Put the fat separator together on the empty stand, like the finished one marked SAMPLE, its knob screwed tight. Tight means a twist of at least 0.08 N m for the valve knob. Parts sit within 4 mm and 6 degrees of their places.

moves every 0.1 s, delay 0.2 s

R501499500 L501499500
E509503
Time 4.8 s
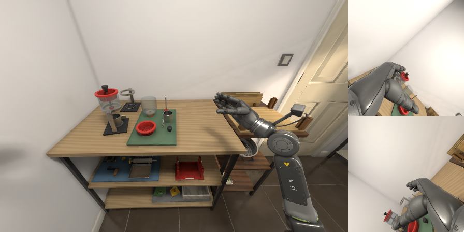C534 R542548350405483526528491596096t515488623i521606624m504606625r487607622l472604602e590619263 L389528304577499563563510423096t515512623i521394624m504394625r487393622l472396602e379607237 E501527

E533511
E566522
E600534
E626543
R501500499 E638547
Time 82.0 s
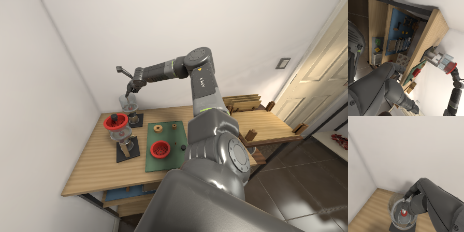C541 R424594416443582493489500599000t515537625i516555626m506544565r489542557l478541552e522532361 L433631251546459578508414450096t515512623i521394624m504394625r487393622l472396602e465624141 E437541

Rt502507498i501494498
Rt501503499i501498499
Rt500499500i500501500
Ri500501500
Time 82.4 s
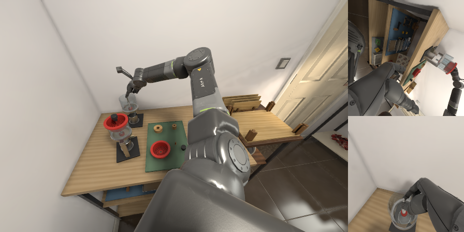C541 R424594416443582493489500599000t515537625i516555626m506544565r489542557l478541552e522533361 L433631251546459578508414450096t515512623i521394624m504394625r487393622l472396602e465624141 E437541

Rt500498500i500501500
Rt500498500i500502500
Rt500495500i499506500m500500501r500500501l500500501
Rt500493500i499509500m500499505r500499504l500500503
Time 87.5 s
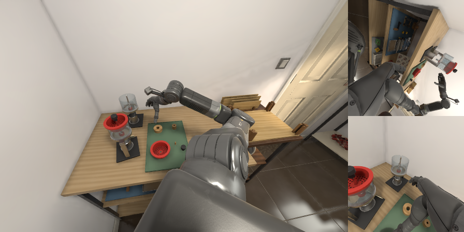C541 R468602374463592486459497591096t515472614i521621614m504621616r488623612l472618591e566585341 L433631251546459578508414450096t515512623i521394624m504394625r487393622l472396602e465624141 E437541

R519534462502492495500
R517536464501492495500
R513536467501492495500
R508534474501493495500
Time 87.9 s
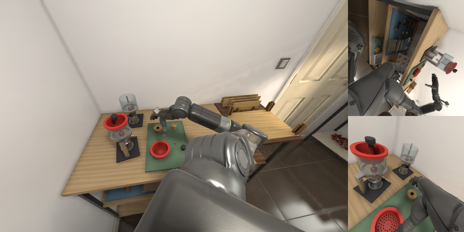C541 R477615359471595485448498586096t514472614i521621614m504622616r488623612l472618591e575593327 L433631251546458578508414450096t515512623i521394624m504394625r487393622l472396602e465624141 E437541

R503528481502495496500
R501521489501497497500
R499513494500498498500
hold
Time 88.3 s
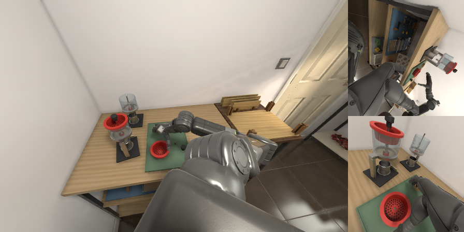C541 R480628350478596485441499581096t514472614i521621614m504622616r488623612l472618591e580596317 L433631251546459578508414450096t515512623i521394624m504394625r487393622l472396602e465624141 E437541

hold
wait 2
R499500499
hold
hold
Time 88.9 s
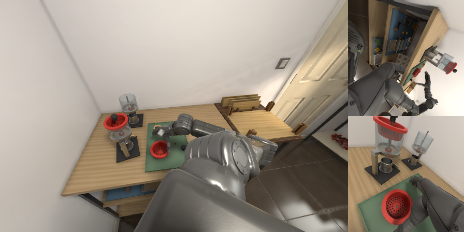C541 R481630349479597484440500580096t514472614i521621614m504622616r488623612l472618591e580596316 L433631251546459578508414450096t515512623i521394624m504394625r487393622l472396602e465624141 E437541

hold
hold
hold
R498500501
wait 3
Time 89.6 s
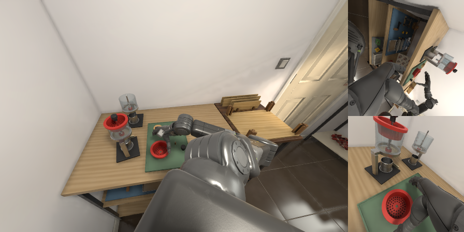C541 R481630349479597484440500580096t514472614i521621614m504622616r488623612l472618591e580596315 L433631251546459578508414450096t515512623i521394624m504394625r487393622l472396602e465624141 E437541

R496507499
R494514498t501503502i500497502m500496502r500497502l500497502
R493518497t501502501i500498501m500498500r500496503
R493518497t501506503i500496502m500497501e498506497
R494517497t500501500i500499500m499500500
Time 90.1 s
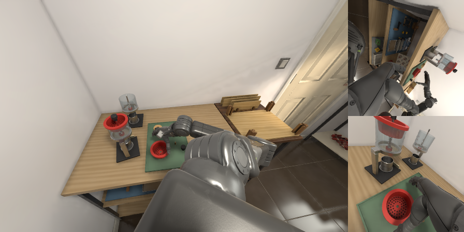C541 R480632349479597484440500580096t514472614i521621614m504622616r488623612l472618591e579597315 L433631251546459578508414450096t515512623i521394624m504394625r487393622l472396602e465624141 E437541

R495515497501500500500t500503501i500498501m500499501
R496512498t500499500i500500501m500499501
R497509498t500502501i500500501
Rt500499500
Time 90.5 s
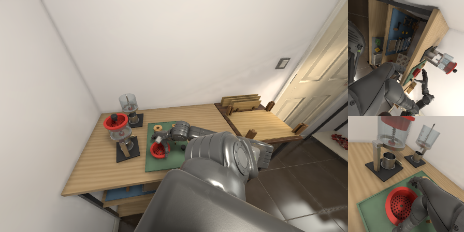C541 R478639348479597484440500580096t515476616i521618616m504620617r488619614l472613596e578600314 L433631251546459578508414450096t515512623i521394624m504394625r487393622l472396602e465624141 E437541

Rt500499500
hold
Rt500504503i500494504m500496503r500495503l500489508
hold
Ri500494504m500496504r500495503
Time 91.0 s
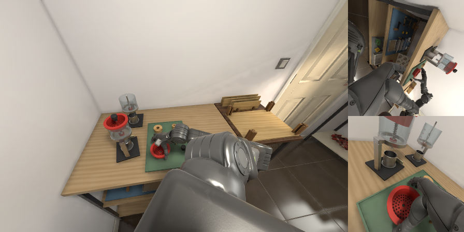C541 R477642347479597485440500580096t515476616i521618617m504618618r488619615l472613596e577601313 L433631251546459578508414450096t515512623i521394624m504394625r487393622l472396602e465624141 E437541

Rt500503501i500493504m500495503r500495503l500496502
R499500500t500502501i500493504m500495503r500496503l500496502
Ri500492503m500494503r500496503l500495502
Rt500502501i500497501m500495502r500495502l499495502
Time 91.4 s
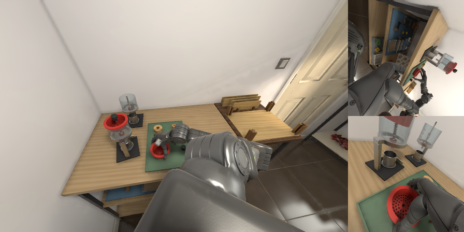C541 R477642347479597485440500580096t515481619i521611622m504614622r488613618l473600605e577601313 L433631251546459578508414450096t515512623i521394624m504394625r487393622l472396602e465624141 E437541

Rt500500499m500495502r500494501l499495502
Rm500495501r500494501l499497501
Rt500501500m500496501r500495501l500501500
Rt499500500m500495500r500494500
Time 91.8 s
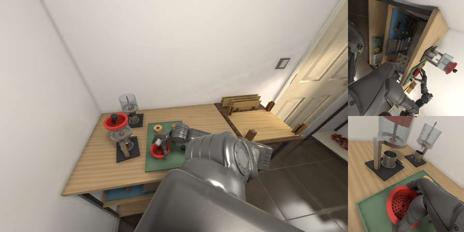C541 R477642348479597485440499580096t515480619i521606624m504607625r488607621l473591608e577601313 L433631251546459578508414450096t515512623i521394624m504394625r487393622l472396602e465624141 E437541

R499500499499500500500t499500500m500495500l500502499
Rt500503501i500497501m500499500l500508497
Rt500509503i500495501
Rt500515505i500493502m500499501
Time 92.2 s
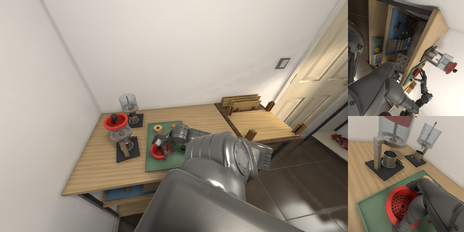C541 R477642347479597485440499580096t515478618i521605624m504603625r488600621l473591609e577601313 L433631251546459578508414450096t515512623i521394624m504394625r487393622l472396602e465624141 E437541

Rt500515505m500497501
Ri500492502r500498501
Rm500496500r500496501
Rt500512503
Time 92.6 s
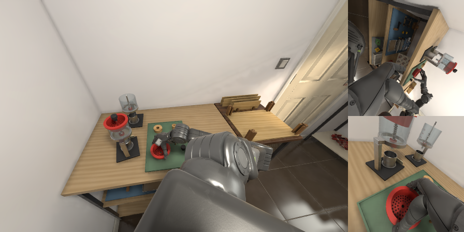C541 R477642347479597485440500580096t516481619i521605624m504603625r488600621l473597606e577601313 L433631251546458578508414450096t515512623i521394624m504394625r487393622l472396602e465624142 E437541

hold
hold
R498489501
R497477502
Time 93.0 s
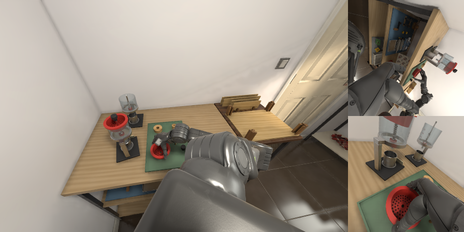C541 R477642347479597484440500580096t516481620i521605624m504603625r487599622l473597606e577601313 L433631251546459578508414450096t515512623i521394624m504394625r487393622l472396602e464624142 E437541

R492462508t498511503i499491503m500495501
R487454514
R480451521t497511502
R477454525e477479547
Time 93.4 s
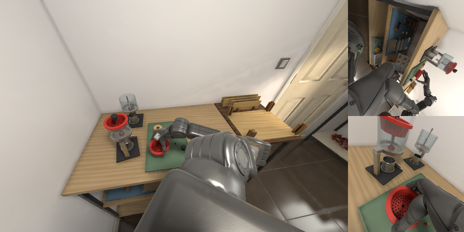C541 R476635348479597484440500580096t517482620i521605624m504604625r487599622l473597606e577599317 L433631251546458578508414450096t515512623i521394624m504394625r487393622l472396602e465624141 E437541

R474457529
R473458530
R472460531t496509502i500489503r501496501
R471462531
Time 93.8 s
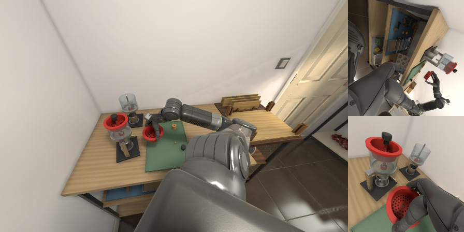C541 R467615359479597485440500580096t517482620i521606624m504604626r487600621l473597606e569591334 L433631251546459578508414450096t515512623i521394624m504394625r487393622l472396602e465624141 E437541

R470463533
R470465533
R469465535
R469466535
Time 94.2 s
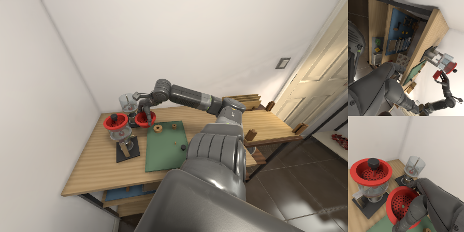C541 R457600372479597484440500580096t515481620i521605624m504603626r488600622l473597606e559576350 L433631251546459578508414450096t515512623i521394624m504394625r487393622l472396602e465624141 E437541

R469467537t499510502i499491502r501497500e472411510
R469469536e465427504
R466471537e458444502
R466472537e456459501
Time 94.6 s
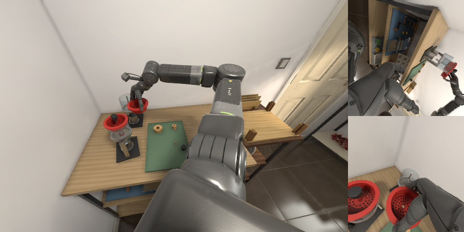C541 R446587386479597484440500580096t515481620i521605624m504603626r488600622l473597606e549544357 L433631251546459578508414450096t515512623i521394624m504394625r487393622l472396602e465624141 E437541

R465474539501501500500e452471501
R465477539
R465483539
R467490537
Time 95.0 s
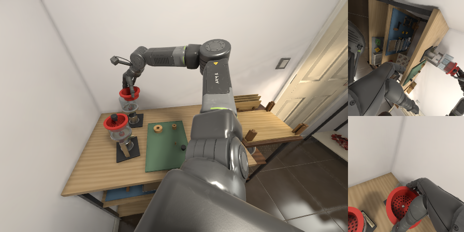C541 R433577401479597485441500580096t515481620i521605624m504603626r488600621l473597606e532526358 L433631251546459578508414450096t515512623i521394624m504394625r487393622l472396602e465624141 E437541

R474504529
R483515520
R493519510
R499514503
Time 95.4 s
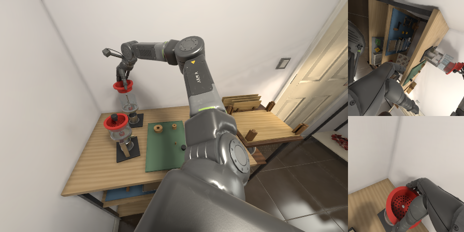C541 R422575414479597485441500580096t515481620i521605624m504603626r488600621l473597606e513524358 L433631251546459578508414450096t515512623i521394624m504394625r487393622l472396602e466624141 E437541

R501506499t500509502i498491503m501495500r500496501
hold
hold
hold
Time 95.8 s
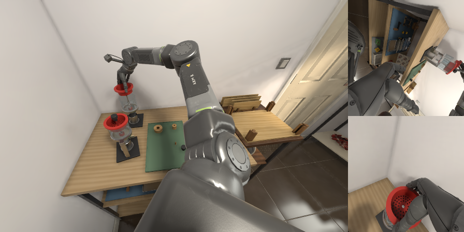C541 R420580416479597485441500581096t516481620i521605625m504603626r488599622l473597606e509527359 L433631251546459578508414450096t515512623i521394624m504394625r487393622l472396602e465624141 E437541

hold
Rt497508502i499489503r501497501
hold
R501498498
hold
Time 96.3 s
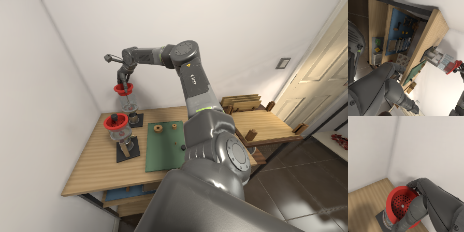C541 R421580416479597485441500581096t517482620i520605624m504604625r487600622l473597606e510527359 L433631251546459578508414450096t515512623i521394624m504394625r487393622l472396602e465624141 E437541

hold
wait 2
Rt497508502r501498500
hold
hold
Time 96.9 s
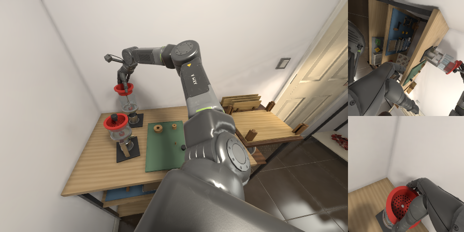C541 R421580416479597485441500581096t516481620i520605624m504604625r487600622l473597606e510527359 L433631251546459578508414450096t515512623i521394624m504394625r487393622l472396602e465624141 E437541

hold
hold
R500500498
R500502498499500500500
R501504498
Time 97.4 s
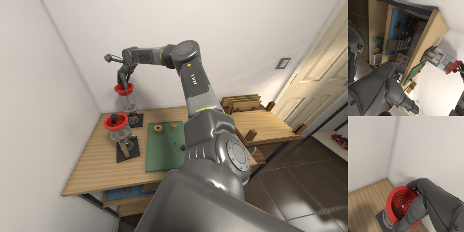C541 R421580416479597485441500581096t515481620i520605625m504604625r488600622l473597606e510527359 L433631251546459578508414450096t515512623i521394624m504394625r487393622l472396602e465624141 E437541

R500504498
R500504498
R500504499
R500504499t499508502i500490503m500495501r501497500
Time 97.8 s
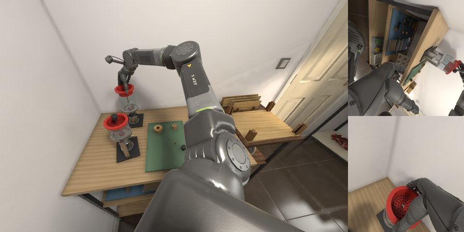C541 R421581415479597484441500581096t515481620i520605625m504604625r488600622l473597606e510528359 L433631251546459578508414450096t515512623i521394624m504394625r487393622l472396602e465624141 E437541

R500504499
R499504499
R500504499
Rt500509502r501496501
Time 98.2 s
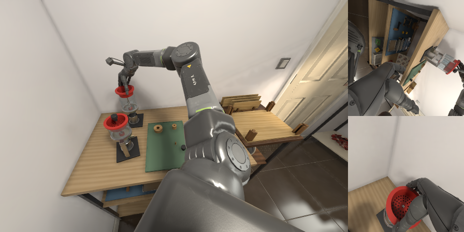C541 R421584415479597484441500581096t515481620i521605625m504603626r488600621l473597606e510528359 L433631251546459578508414450096t515512623i521394624m504394625r487393622l472396602e465624141 E437541

R500500499
hold
hold
R499508499
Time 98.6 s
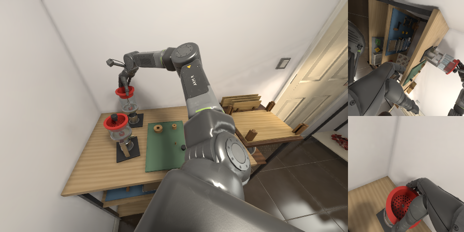C541 R421585415479597484441500581096t516481620i521605625m504603626r488600622l473597606e510529360 L433631251546459578508414450096t515512623i521394624m504394625r487393622l472396602e465624141 E437541

R499517499
R499523499
R499521499
R499516498t497508502i499489503r501497500
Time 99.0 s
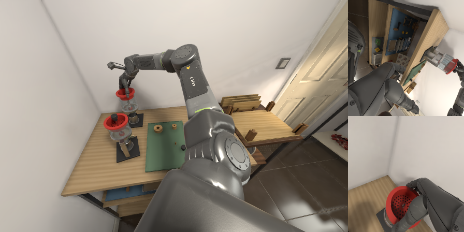C541 R421589415479597484441500581096t517481620i521605625m504603626r488599622l473597606e510530360 L433631251546459578508414450096t515512623i521394624m504394625r487393622l472396602e465624141 E437541

R500512498t498506501i499492502m500496500r500498500
Rt499502501i500497501m500499500r500499500l500501500
R500501499t500499500i500501500m500501500r500501500
Rt500499499i500501499m500501500r500501500
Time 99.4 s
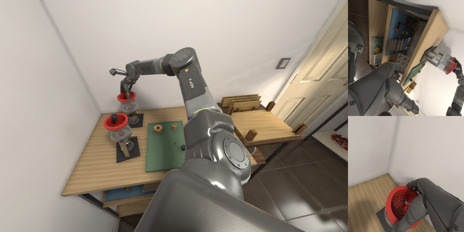C541 R421595415479597484441500581096t516481620i521605625m504603626r488600622l473597606e510533360 L433631251546459578508414450096t515512623i521394624m504394625r487393622l472396602e465624141 E437541

Rt500499499i500502500m500502500r500502500l500502499
Rt500499499i500503499m500503499r500503500l500502499
Rt500496497i500509495m500508496r500508499l500506497
Rt503492495i500511494m500513493r500515494l500508495
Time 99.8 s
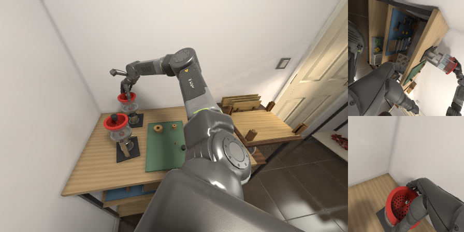C541 R421596415479597484441500581096t516479618i521606624m504605626r488601622l472599605e509533361 L433631251546459578508414450096t515512623i521394624m504394625r487393622l472396602e465624141 E437541

Rt502495496i500510494r500512494l500512492
Rt499499499i500508495m500507496r500508495
Rt497503501i500507495r500506497
Ri500506496m500501499r500504498l500504497
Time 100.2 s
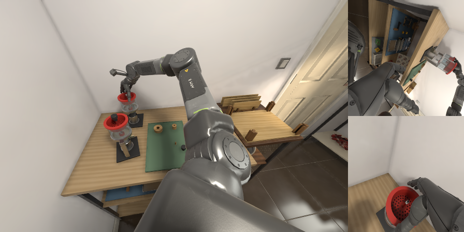C541 R421596415479597484441500581096t518472614i521613621m504616620r488614617l473605602e509533361 L433631251546459578508414450096t515512623i521394624m504394625r487393622l472396602e465624141 E437541

Ri500505496l499504497
Ri500505496l499504497
Ri500505496l499504497
hold
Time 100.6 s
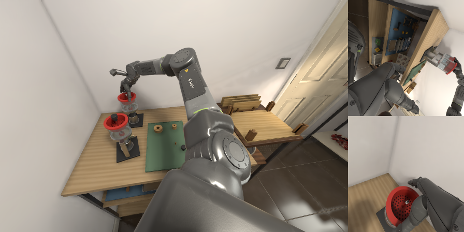C541 R421596415479597484441500581096t515475615i521617619m504619618r488619614l472613596e509533361 L433631251546459578508414450096t515512623i521394624m504394625r487393622l472396602e465624141 E437541

Ri501504496
hold
hold
Ri500498500
R500498499
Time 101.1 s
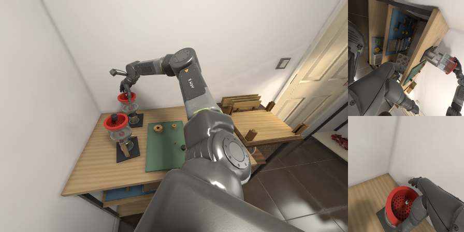C541 R421596415479597484441500581096t515475615i521620617m504619618r487619614l472615594e509533361 L433631251546459578508414450096t515512623i521394624m504394625r487393622l472396602e465624141 E437541

R500490499
R499481499
R499473499
R499472498
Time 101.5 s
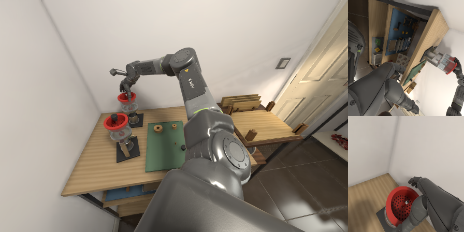C541 R421595415479597484441500581096t515475615i521618616m504619618r487619614l472615594e510533360 L433631251546459578508414450096t515512623i521394624m504394625r487393622l472396602e465624141 E437541

R500476498
R500483499
hold
hold
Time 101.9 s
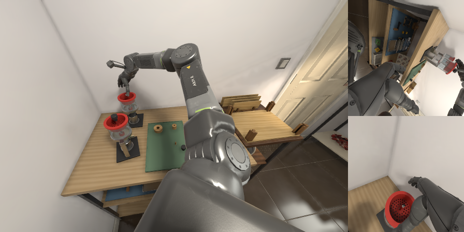C541 R421585415479597484441500581096t515475615i521618616m504619618r488619614l472615594e510529360 L433631251546458578508414450096t515512623i521394624m504394625r487393622l472396602e465624141 E437541

R499499499
hold
hold
hold
hold
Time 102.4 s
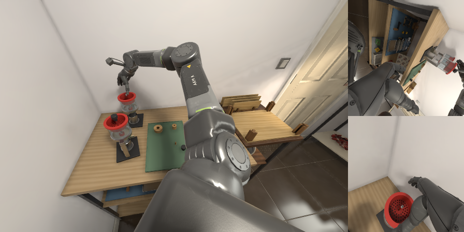C541 R421584415479597484441500581096t515475615i521618616m504619618r488619614l472615594e510529359 L433631251546459578508414450096t515512623i521394624m504394625r487393622l472396602e465624141 E437541

Rm500499500
Rt500503503i498497503m500483503r500492503l500499500
Rt502506505i496492505m500447492r500457502l501479511
Rt500510506i495489506m501432470r501427478l505442506
Rt500511505i496490505m502445456r502433453l507427479
Rt500507503m502474468l505447455
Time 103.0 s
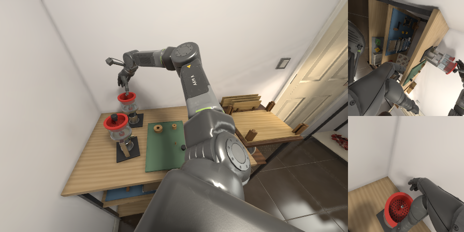C541 R421584415479597484441500581096t516479619i519614620m504584618r488594618l473604602e510529359 L433631251546459578508414450096t515512623i521394624m504394625r487393622l472396602e465624141 E437541

Rt500504502m501493486l503479462
Rm501498493r501499490
hold
R503493497500499500500t499511502i499495502r501500496l500500496
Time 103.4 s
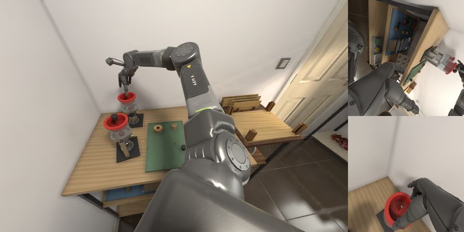C541 R421584415479597484441500581073t516487623i516606624m506544579r489540571l479539564e510529359 L433631251546459578508414450096t515512623i521394624m504394625r487393622l472396602e465624141 E437541

R510483493501499499500t499512502i499489502m500500499r500500498
R524479486502498499500t500511501i500489502
R539484477502498498500t500510499i500488500
R549496472502498497500t500509500i500490500
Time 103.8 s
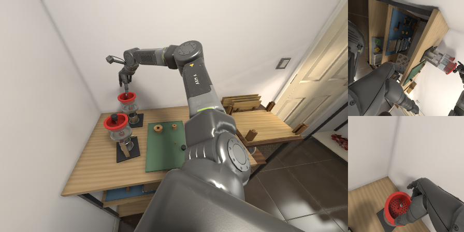C541 R424580414480597485440500580058t515498625i515598626m506544574r490540566l479539560e513528359 L433631250546459578508414450096t515512623i521394624m504394625r487393622l472396602e466624141 E437541

R552505470502498497500t500510500i500490500
R551512469502497497500t500506500i500489500
R550516469502497497500i500491500
R547518469502497497500t500503500i500496500
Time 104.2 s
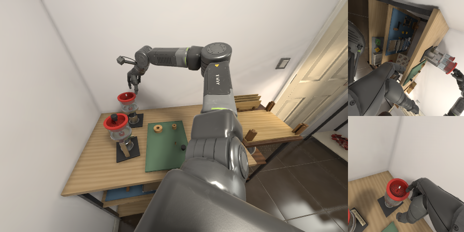C541 R442579404483598488438499579041t515509625i515585626m506544574r490540566l479539560e534528358 L433631251546459578508414450096t515512623i521394624m504394625r487393622l472396602e465624141 E437541

R544520470502497497500t500503500i500498500e534601490
R543522471501497497500t500503500e521601482
R546523473502498496500t500503500
R548525472502498496500i500496500
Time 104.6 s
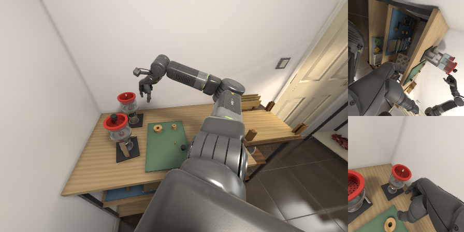C541 R460586392486598490435498576034t515512625i515579626m506544574r490540566l479539560e553558356 L433631251546459578508414450096t515512623i521394624m504394625r487393622l472396602e465624141 E437541

R548526471502498496500t500506499i500492499m500500498r500500498l500501498
R548528472502498496500t500501500i500499500m499500500r500500499l501500500
R547529472502498496500i500503500m500500501r500500501
R545530472501498496500t500499500m500500501r500500501l500500501
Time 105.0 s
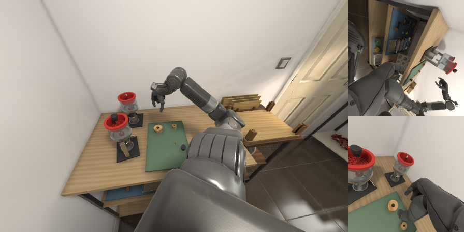C541 R476594383489599493433498574029t515515624i515575626m506544574r490540566l478539560e560588344 L433631251546459578508414450096t515512623i521394624m504394625r487393622l472396602e465624141 E437541

R544532472501497496500e526528444
R542533472502497496500
R540535472502497496500
R537537472502498496500
